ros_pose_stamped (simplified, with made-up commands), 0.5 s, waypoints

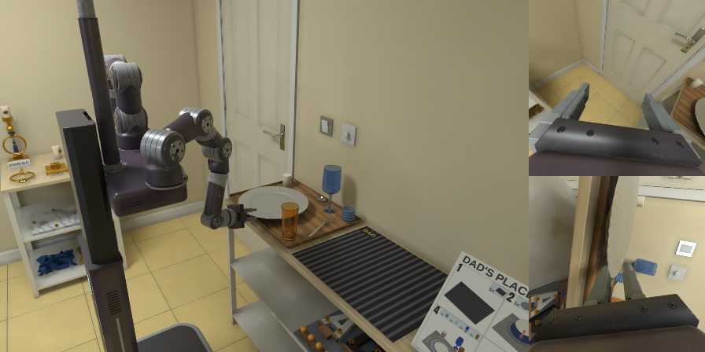R 447 -41 881, 93 23 -28, 18 38 91, 24. L 220 529 1091, 73 45 -51, 55 -84 3, 94. Base. Camera -253 -1268 1674, 48 78 -40, 85 -53 0
right_pose: {position: {x: 0.4469, y: -0.0408, z: 0.8810}, orientation: {x: 0.384, y: 0.702, z: 0.405, w: 0.443}}
right_gripper: {position: 0.0241}
left_pose: {position: {x: 0.2199, y: 0.5290, z: 1.0915}, orientation: {x: -0.831, y: -0.256, z: -0.477, w: 0.126}}
left_gripper: {position: 0.0940}
base: {forward: 0.0000, left: 0.0000, turn_left: 0.000}

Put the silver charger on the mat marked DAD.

right_pose: {position: {x: 0.4273, y: 0.0051, z: 0.8674}, orientation: {x: 0.478, y: 0.631, z: 0.486, w: 0.370}}
left_pose: {position: {x: 0.2198, y: 0.5286, z: 1.0917}, orientation: {x: -0.831, y: -0.256, z: -0.478, w: 0.126}}
